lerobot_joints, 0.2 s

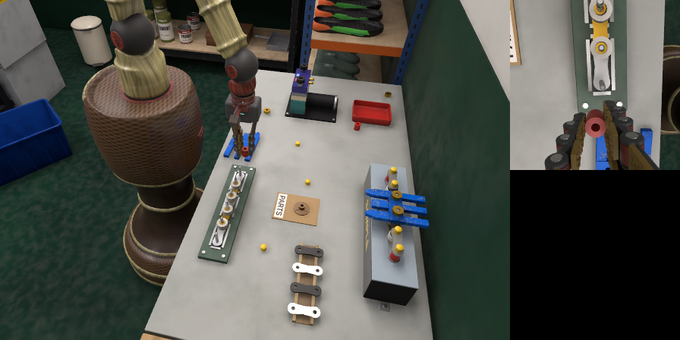R joints 28 0 40 109 1 30 -115, 408 -196 908, 1 1 -100, -100 7 -1, 19. Torso joints 222. Base. Camera 562 -970 1623, -11 69 -72, 99 16 0
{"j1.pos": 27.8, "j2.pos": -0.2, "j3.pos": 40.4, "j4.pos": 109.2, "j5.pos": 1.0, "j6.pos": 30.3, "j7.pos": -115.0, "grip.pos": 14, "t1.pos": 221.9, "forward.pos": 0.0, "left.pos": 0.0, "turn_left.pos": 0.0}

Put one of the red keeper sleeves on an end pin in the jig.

{"j1.pos": 30.1, "j2.pos": -0.4, "j3.pos": 40.4, "j4.pos": 109.3, "j5.pos": -0.2, "j6.pos": 30.4, "j7.pos": -116.2, "grip.pos": 0, "t1.pos": 221.9, "forward.pos": 0.0, "left.pos": 0.1, "turn_left.pos": 0.0}
